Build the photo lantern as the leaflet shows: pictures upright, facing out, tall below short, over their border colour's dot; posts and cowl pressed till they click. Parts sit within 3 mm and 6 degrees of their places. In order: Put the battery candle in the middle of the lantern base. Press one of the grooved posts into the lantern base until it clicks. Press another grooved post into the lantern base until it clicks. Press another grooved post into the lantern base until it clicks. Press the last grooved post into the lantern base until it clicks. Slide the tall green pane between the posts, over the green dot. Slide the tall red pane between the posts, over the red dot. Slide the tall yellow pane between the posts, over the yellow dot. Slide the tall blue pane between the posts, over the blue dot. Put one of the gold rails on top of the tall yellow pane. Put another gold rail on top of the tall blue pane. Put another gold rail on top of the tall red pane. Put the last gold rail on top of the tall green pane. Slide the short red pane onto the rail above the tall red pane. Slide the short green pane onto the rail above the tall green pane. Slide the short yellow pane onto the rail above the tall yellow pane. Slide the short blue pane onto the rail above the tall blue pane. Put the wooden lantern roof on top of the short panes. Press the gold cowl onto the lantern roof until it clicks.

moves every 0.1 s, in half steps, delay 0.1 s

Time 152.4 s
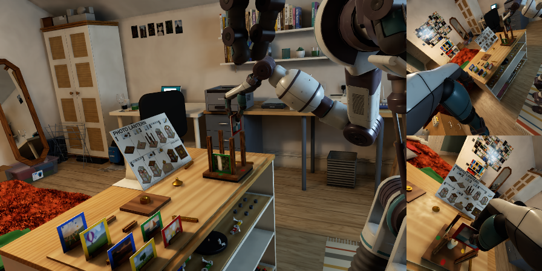C515 R530573588494599510416489553000t520548652i533564654m508565654e648583544 L524499325500600500558500419119t522514652i530370654m506370654e638474265

R500508498
R499508496
R498508498500500502500
R500508500498500502500
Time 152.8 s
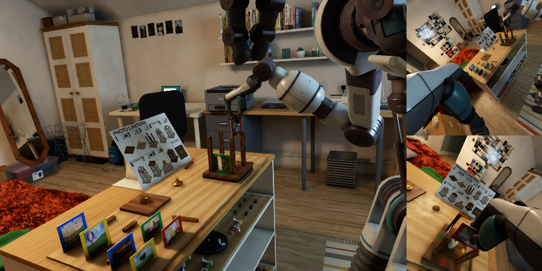C515 R530574588494599510416489553000t520548652i533564654m508565654e649583543 L524499325500600500558500419119t522514652i530370654m506370654e638474265

R503508504494500503500
R505508507491500505500
R505506507
hold
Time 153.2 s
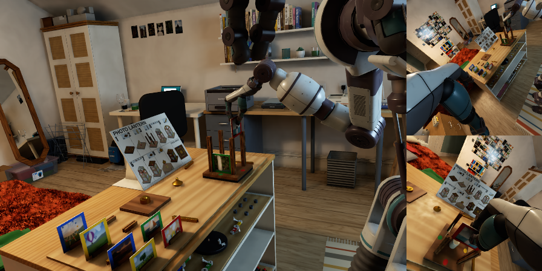C515 R530576588492599507416489553000t520548652i533564654m508565654e649585541 L524499325500600500558500419119t522514652i530370654m506370654e638474265

hold
hold
R498508500
R498518498
R500538498
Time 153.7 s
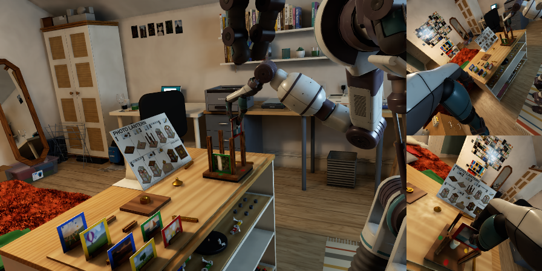C515 R531577589491599506416489553000t520548652i533564654m508565654e649585540 L524499325500600500558500419119t522514652i530370654m506370654e638474265

R500556498
R500576500
R500584500
R500592500
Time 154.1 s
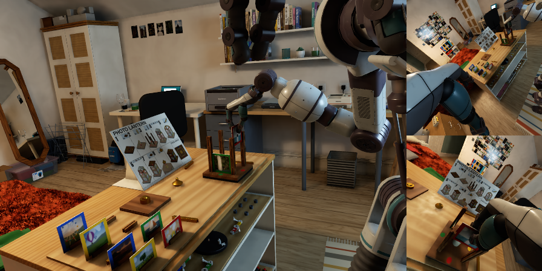C515 R530587589491599506416489553000t520548652i533564654m508565654e652587535 L524499325500600500558500419119t522514652i530370654m506370654e638474265

R500592500
R500590498
R500580500
R498562500
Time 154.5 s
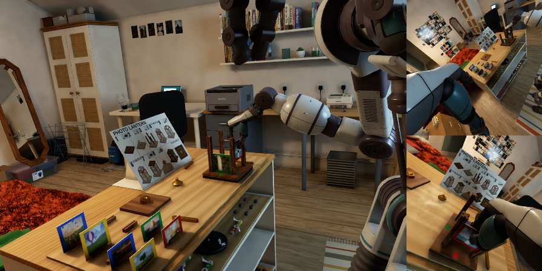C515 R530606589491599506416490554000t520548652i533564654m508565654e655591526 L524499325500600500558500419119t522514652i530370654m506370654e638474265

R500544500
R500526500
R500514500
hold
